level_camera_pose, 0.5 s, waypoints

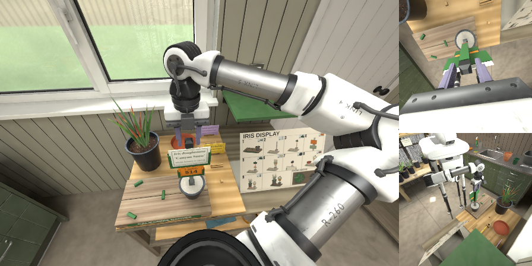R -33 308 305, 0 100 -4, 99 0 11, 44. Base. Head 9 42. Camera 682, 0 67 74, 100 0 0
R492577326500600496599500511044 B500500500 E500500

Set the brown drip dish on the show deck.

R492574326
